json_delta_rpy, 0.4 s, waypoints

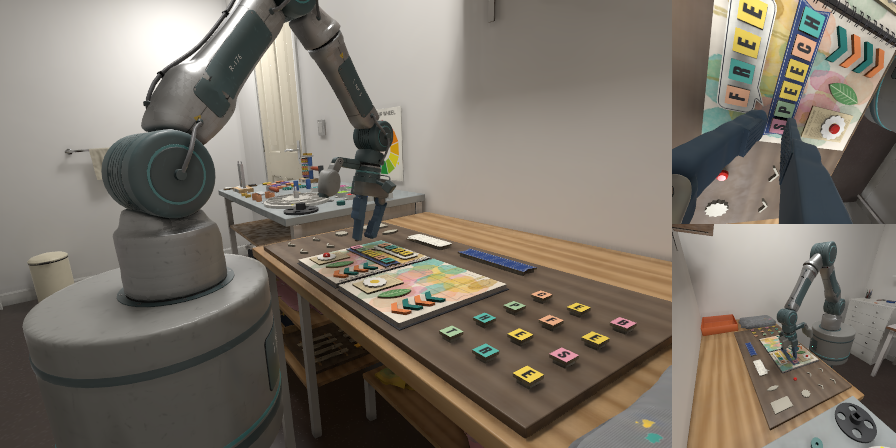R 403 301 67, -22 -8 -97, -93 -29 24, 23. Camera 186 -606 319, 17 96 -23, 98 -19 -7

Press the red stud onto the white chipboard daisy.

{"arm": {"position": {"x": 10.7, "y": 93.8, "z": -11.4}, "rotation": {"roll": -0.4, "pitch": 3.5, "yaw": -0.2}}}
